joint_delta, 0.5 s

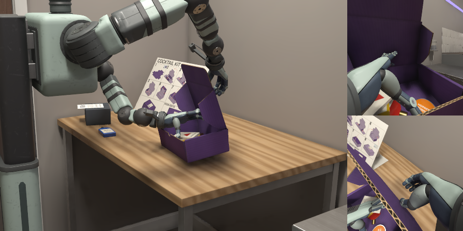R joints 120 19 46 91 24 -10 -13, 565 -21 993, -23 36 -91, 96 21 -16, 32, tips 1 26 101, 18 70 105, 4 71 105, -11 71 102. L joints 57 30 61 93 -50 16 -71, 495 -35 858, 27 -85 -46, -88 -2 -47, 81, tips 6 31 87, 28 -125 75, 11 -126 77, -10 -111 87. Torso joints 759. Base. Camera -290 -1358 1307, 45 85 -25, 88 -47 1

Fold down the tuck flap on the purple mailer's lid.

R506465502385507407487519t511482503i500500500m500500500r500501500 L500501498502504504501500t511519476i490514513m493506507r500500500 B500500500
